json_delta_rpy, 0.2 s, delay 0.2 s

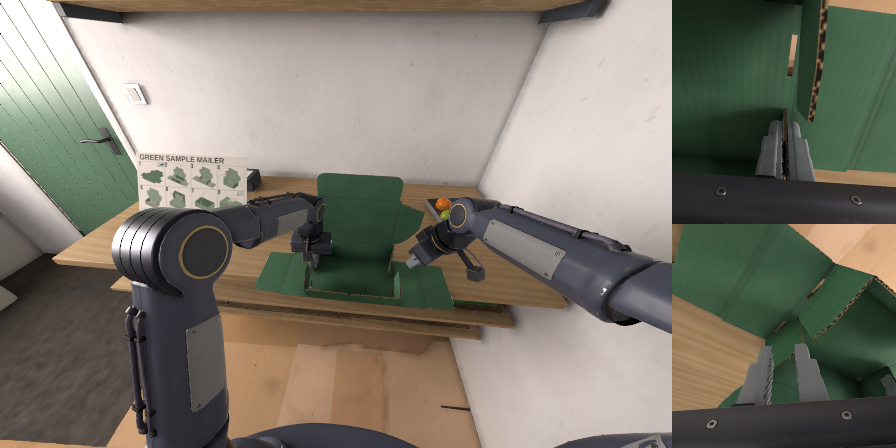R 484 -150 979, 35 22 -91, -62 78 -5, 20. L 532 132 889, 12 0 -99, -1 100 0, 3. Base. Camera 57 21 1415, 79 7 -61, 10 -100 1

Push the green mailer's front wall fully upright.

{"right": {"position": {"x": -14.0, "y": 7.4, "z": 2.0}, "rotation": {"roll": -6.2, "pitch": 1.7, "yaw": 4.6}, "grip": 0.51}, "left": {"grip": 0.03}}
